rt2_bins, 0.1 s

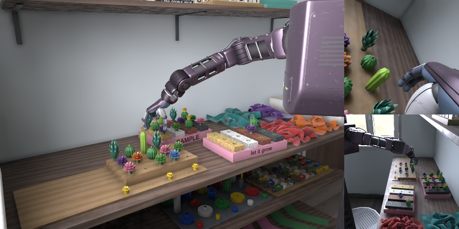R 534 -286 907, 0 0 -100, 100 4 0, 56, tips 13 5 105, 20 73 105, 6 74 105, -9 34 55, -18 33 49. Base. Camera 198 674 1227, 26 -93 -26, -96 -27 -2

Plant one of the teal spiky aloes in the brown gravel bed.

0 128 129 119 128 128 128 130 128 137 128 128 118 128 128 118 128 128 128 128 128 128 128 128 128 128
